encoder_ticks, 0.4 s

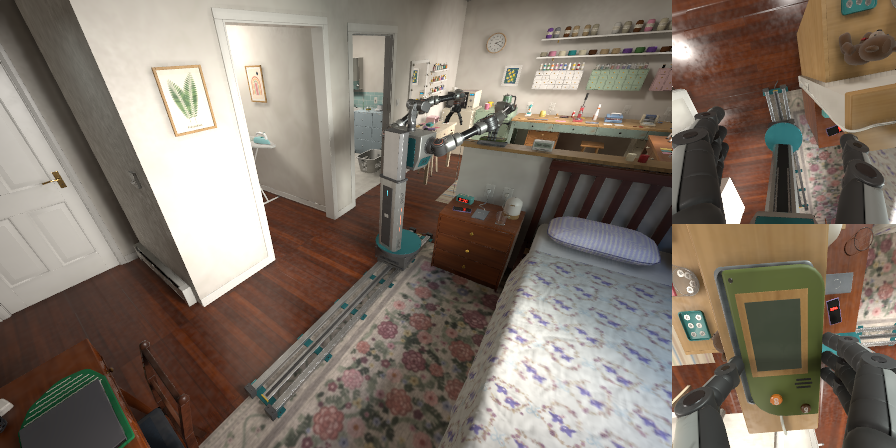R joints 118 31 -117 45 -65 101 -5, 678 -335 560, -3 -1 -100, -96 -27 3, 87, tips 0 -55 145, 23 50 147, 0 50 147, -23 50 147. L joints 126 -8 -122 38 139 -99 129, 679 48 631, 0 0 -100, 0 -100 0, 126, tips 0 76 145, 23 -74 147, 0 -74 147, -23 -74 147. Torso joints 668. Base. Camera -1694 -1475 1195, 47 71 -52, 81 -58 -5
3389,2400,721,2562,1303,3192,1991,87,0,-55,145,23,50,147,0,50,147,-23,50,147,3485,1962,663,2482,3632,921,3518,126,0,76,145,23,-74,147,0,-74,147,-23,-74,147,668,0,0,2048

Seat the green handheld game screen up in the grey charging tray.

3361,2391,723,2554,1297,3164,1993,73,0,-44,146,23,44,147,0,44,147,-23,44,147,3485,1964,662,2485,3633,922,3519,126,0,76,145,23,-74,147,0,-74,147,-23,-74,147,668,0,0,2048
